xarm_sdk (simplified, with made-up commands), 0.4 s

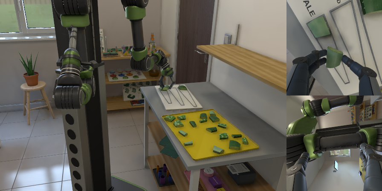R 116 -263 1324, -57 81 14, -12 9 -99, 126, tips 0 -75 146, 12 74 147, -12 74 147. L 92 646 868, 0 1 -100, 99 13 0, 34, tips 0 26 145, 12 -25 146, -12 -26 146. Base. Camera 784 -940 1530, -45 80 -39, 87 49 0
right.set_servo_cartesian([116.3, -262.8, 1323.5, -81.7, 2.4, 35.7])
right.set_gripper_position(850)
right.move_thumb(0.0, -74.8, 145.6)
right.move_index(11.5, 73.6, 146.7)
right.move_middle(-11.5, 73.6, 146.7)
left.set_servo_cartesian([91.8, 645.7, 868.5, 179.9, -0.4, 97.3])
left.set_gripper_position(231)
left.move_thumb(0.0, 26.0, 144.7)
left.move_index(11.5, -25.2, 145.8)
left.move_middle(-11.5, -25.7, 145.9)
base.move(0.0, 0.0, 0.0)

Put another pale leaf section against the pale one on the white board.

right.set_servo_cartesian([116.5, -262.7, 1323.5, -81.7, 2.3, 35.7])
left.set_servo_cartesian([64.6, 664.5, 857.0, 179.7, 0.1, 125.9])
left.set_gripper_position(133)
left.move_thumb(0.0, 22.3, 143.8)
left.move_index(11.5, -22.0, 145.1)
left.move_middle(-11.5, -22.4, 145.2)
